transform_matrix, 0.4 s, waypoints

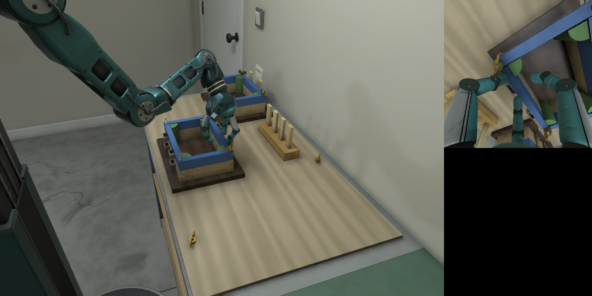R 488 166 136, 0 0 -100, -49 87 0, 49, tips 0 -31 152, 30 17 152, -30 17 152. Base. Camera 202 -697 709, 26 78 -56, 95 -32 -2
matrix: -0.873 -0.488 -0.002 0.488 -0.488 0.873 -0.004 0.166 0.003 -0.003 -1.000 0.136; gripper: 0.049; thumb: 0.000 -0.031 0.152; index: 0.030 0.017 0.152; middle: -0.030 0.017 0.152
base: 0.000 0.000 0.000

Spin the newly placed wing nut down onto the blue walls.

matrix: -0.883 -0.470 0.004 0.499 -0.470 0.883 -0.011 0.136 0.001 -0.011 -1.000 0.136; gripper: 0.051; thumb: 0.000 -0.035 0.152
